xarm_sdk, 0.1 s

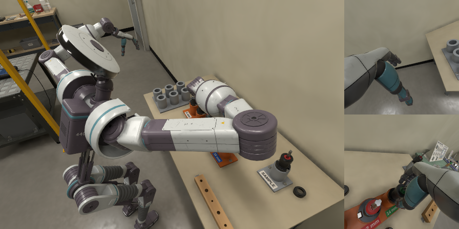R 567 -323 164, -1 0 -100, 31 -95 0, 57, tips 20 20 153, 34 97 155, 9 97 155. L 603 588 329, 0 0 -100, -100 0 0, 119, tips 22 14 152, 30 -130 154, 6 -130 154. Camera -47 -740 916, 44 59 -68, 74 -66 -10
right.set_servo_cartesian([566.6, -322.9, 164.0, 179.9, 0.4, 17.8])
right.set_gripper_position(404)
right.move_thumb(19.7, 19.8, 153.0)
right.move_index(34.3, 96.8, 154.8)
right.move_middle(8.8, 96.8, 154.6)
left.set_servo_cartesian([603.4, 587.5, 329.3, 180.0, -0.1, -90.0])
left.set_gripper_position(850)
left.move_thumb(21.6, 13.5, 151.9)
left.move_index(29.9, -129.7, 153.6)
left.move_middle(5.8, -130.2, 154.5)

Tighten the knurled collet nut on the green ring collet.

right.set_servo_cartesian([565.2, -324.6, 164.5, 180.0, -0.1, 44.2])
right.set_gripper_position(399)
right.move_thumb(20.9, 19.7, 153.0)
right.move_index(33.8, 96.1, 154.8)
right.move_middle(8.8, 96.1, 154.6)
left.set_servo_cartesian([603.1, 586.8, 330.0, 180.0, 0.0, -90.0])
